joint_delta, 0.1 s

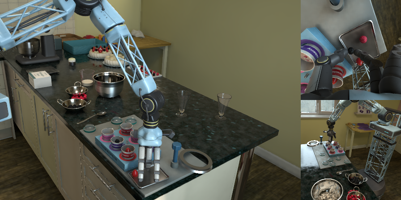R joints 14 62 -33 101 51 34 63, 565 -414 55, -5 -2 -100, -77 -64 5, 16, tips 0 -21 176, 30 121 160, 0 18 178, -30 123 158. Torso joints 763. Camera -228 -998 782, 73 55 -41, 61 -79 5

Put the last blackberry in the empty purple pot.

R484470488513482510498485t500502499i500500499m500496499r500496503
